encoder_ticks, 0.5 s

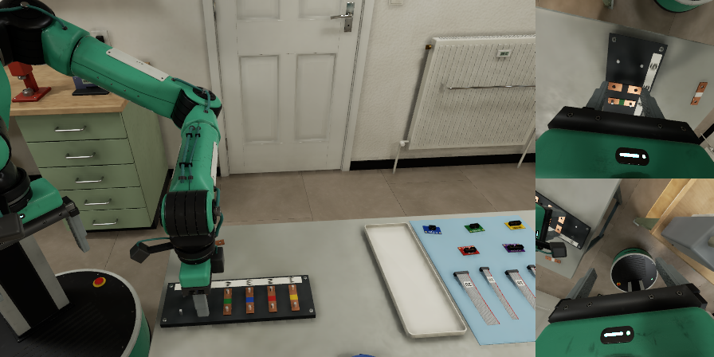R joints 70 12 -65 97 -109 111 -103, 547 17 222, 0 0 -100, 0 -100 0, 110. L joints 58 34 -67 84 63 -91 -91, 646 213 42, 0 0 -100, -71 71 0, 60. Torso joints 673. Camera 1023 -22 621, -54 61 -58, 75 66 -1
2840,2187,1306,3149,809,3316,871,110,2703,2433,1291,3003,2764,1016,1016,60,673

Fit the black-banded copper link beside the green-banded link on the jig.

2840,2187,1306,3149,809,3316,871,110,2702,2434,1292,2999,2767,1017,1014,49,673
